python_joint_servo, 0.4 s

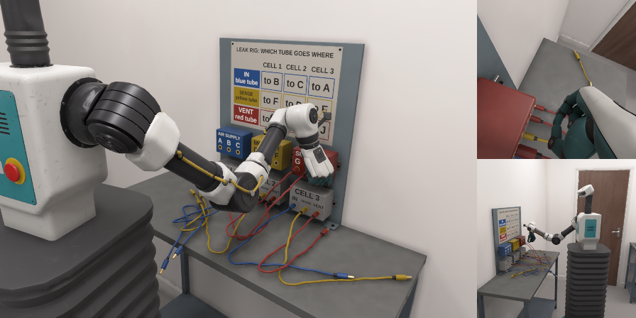R joints 41 18 77 -2 -111 107, 552 -420 183, 35 28 -89, -34 -85 -40, 0, tips 18 40 106, 20 51 107, 7 46 61, -10 44 55, -23 43 50. Torso joints 442. Base. Camera -452 -601 636, 86 37 -36, 40 -91 1
arm.servo_j([0.711, 0.321, 1.337, -0.035, -1.935, 1.859])
arm.gripper.move(0.000)
arm.move_thumb(0.018, 0.040, 0.106)
arm.move_index(0.020, 0.051, 0.107)
arm.move_middle(0.007, 0.046, 0.061)
arm.move_ring(-0.010, 0.044, 0.055)
arm.move_little(-0.023, 0.043, 0.050)
torso.move(0.442)
base.move(0.000, 0.000, 0.000)

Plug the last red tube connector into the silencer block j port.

arm.servo_j([0.471, 0.444, 1.551, 0.073, -1.814, 1.844])
arm.gripper.move(0.009)
arm.move_thumb(0.018, 0.029, 0.107)
arm.move_index(0.018, 0.065, 0.108)
arm.move_middle(0.007, 0.044, 0.071)
arm.move_ring(-0.010, 0.040, 0.062)
arm.move_little(-0.021, 0.039, 0.058)
